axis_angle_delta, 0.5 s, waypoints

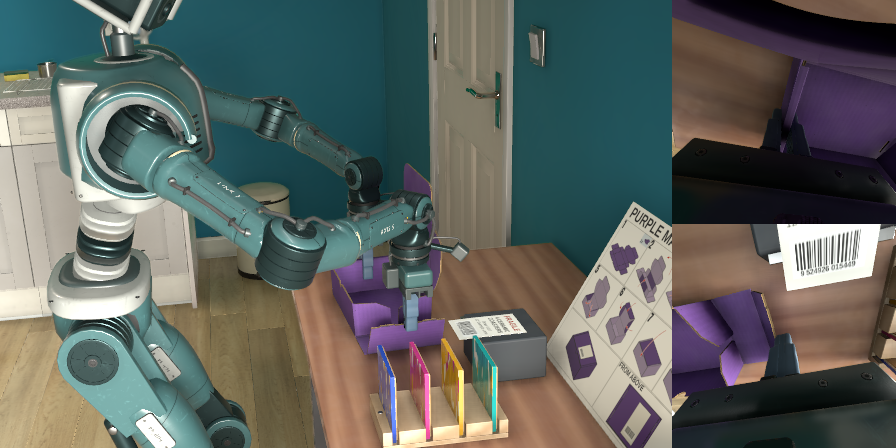R 471 -205 832, 0 6 -100, 5 -100 -6, 0. L 453 120 803, -1 0 -100, 5 -100 0, 9. Base. Camera 152 -1653 1520, 13 94 -32, 99 -15 -5

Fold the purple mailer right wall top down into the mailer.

right position: -0.1 2.8 -2.5; rotation: 1.00 0.06 -0.02 9.7; gripper: 0.0
left position: -0.2 0.1 -1.0; rotation: 0.23 0.38 0.89 0.1; gripper: 0.0
